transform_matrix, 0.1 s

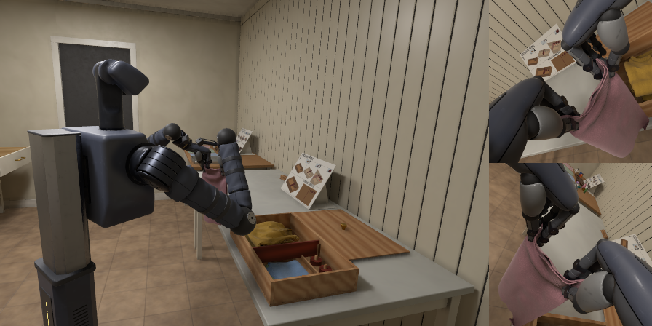R 494 -72 303, 16 14 -98, 75 62 21, 0, tips 13 39 123, 21 49 125, 4 49 126, -12 47 122, -28 49 109. L 480 20 302, 19 -8 -98, -91 37 -21, 0, tips 13 -43 125, 21 -54 127, 3 -53 128, -13 -47 121, -28 -49 109. Base. Camera -412 -880 605, 78 59 -21, 61 -79 4
right matrix: -0.638 0.753 0.161 0.494 0.770 0.623 0.135 -0.072 0.002 0.210 -0.978 0.303; gripper: 0.000; thumb: 0.013 0.039 0.123; index: 0.021 0.049 0.125; middle: 0.004 0.049 0.126; ring: -0.012 0.047 0.122; little: -0.028 0.049 0.109
left matrix: -0.379 -0.905 0.192 0.480 -0.925 0.371 -0.080 0.020 0.001 -0.208 -0.978 0.302; gripper: 0.000; thumb: 0.013 -0.043 0.125; index: 0.021 -0.054 0.127; middle: 0.003 -0.053 0.128; ring: -0.013 -0.047 0.121; little: -0.028 -0.049 0.109
base: 0.000 0.000 0.000

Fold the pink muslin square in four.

right matrix: -0.637 0.753 0.161 0.494 0.771 0.623 0.134 -0.072 0.001 0.210 -0.978 0.303; thumb: 0.020 0.070 0.106; index: 0.018 0.027 0.114; middle: 0.005 0.037 0.120; ring: -0.012 0.048 0.122; little: -0.027 0.049 0.109
left matrix: -0.379 -0.905 0.192 0.480 -0.925 0.371 -0.081 0.020 0.002 -0.209 -0.978 0.302; thumb: 0.017 -0.065 0.117; index: 0.020 -0.037 0.120; middle: 0.004 -0.042 0.122
base: -0.010 0.001 -0.128
